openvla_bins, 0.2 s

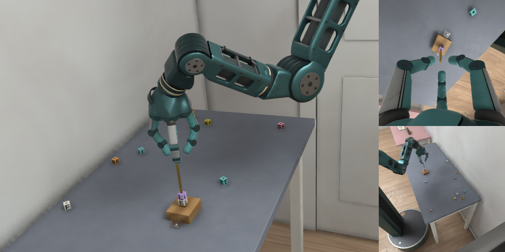R -29 58 977, 12 89 43, 87 12 -47, 33, tips 0 -25 152, 22 12 152, -22 12 152. Camera 644, -12 -89 -43

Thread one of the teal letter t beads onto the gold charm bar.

142 113 139 130 140 134 58 128 128 128 128 128 128 128 128 128
